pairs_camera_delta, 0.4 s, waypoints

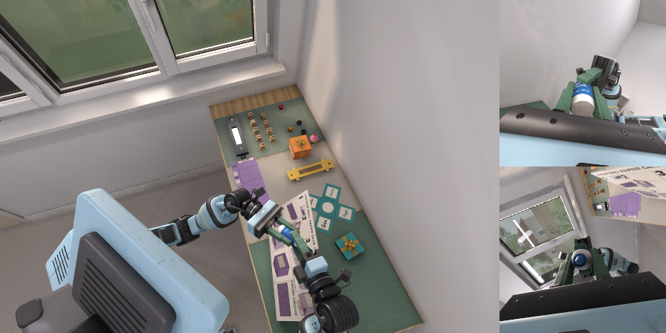R 128 207 723, -34 -63 69, 3 73 68, 31. L 119 202 728, 76 43 -48, -65 53 -54, 31. Base. Camera 1142, -6 -48 -87

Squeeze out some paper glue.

R: position x=+1 y=+0 z=+0 rotation rx=+0.0 ry=+0.3 rz=+0.2 grip=+22 | L: position x=+0 y=+1 z=-1 rotation rx=+0.1 ry=+0.2 rz=+0.2 grip=-5 | base forward=+0 left=+0 turn_left=+0.0
